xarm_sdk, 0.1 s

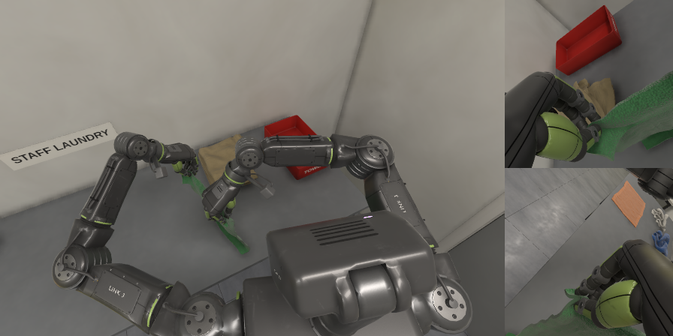R 311 195 345, 3 3 -100, -51 86 1, 0, tips 16 38 125, 22 51 126, 4 51 126, -13 47 122, -27 48 109. L 486 304 348, 5 1 -100, -56 83 -2, 0, tips 18 -45 122, 22 -60 126, 4 -54 125, -13 -50 122, -28 -52 109. Base. Camera -39 117 973, 64 -2 -77, -9 -100 -4
right.set_servo_cartesian([310.7, 195.1, 345.5, 179.7, 2.4, -149.7])
right.set_gripper_position(0)
right.move_thumb(16.0, 37.7, 125.1)
right.move_index(21.8, 51.4, 126.0)
right.move_middle(3.6, 51.4, 125.8)
right.move_ring(-12.7, 47.3, 121.8)
right.move_little(-27.1, 48.4, 109.4)
left.set_servo_cartesian([486.3, 304.2, 347.9, -178.9, 3.0, -145.7])
left.set_gripper_position(0)
left.move_thumb(18.1, -44.8, 121.7)
left.move_index(22.0, -59.8, 126.2)
left.move_middle(4.1, -53.8, 124.6)
left.move_ring(-12.6, -49.9, 122.0)
left.move_little(-28.0, -52.4, 108.8)
base.move(0.0, 0.0, 0.0)

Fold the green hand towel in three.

right.set_servo_cartesian([321.7, 183.2, 394.1, 179.7, 3.1, -148.6])
right.move_thumb(19.7, 73.2, 107.4)
right.move_index(18.6, 30.1, 116.2)
right.move_middle(4.5, 41.5, 120.9)
right.move_ring(-12.7, 47.2, 121.8)
left.set_servo_cartesian([497.0, 294.4, 396.6, -179.1, 4.1, -144.8])
left.move_thumb(18.6, -67.8, 109.6)
left.move_index(19.4, -39.4, 117.8)
left.move_middle(4.6, -45.9, 120.6)
left.move_ring(-12.6, -49.8, 122.0)
left.move_little(-27.9, -53.1, 108.8)
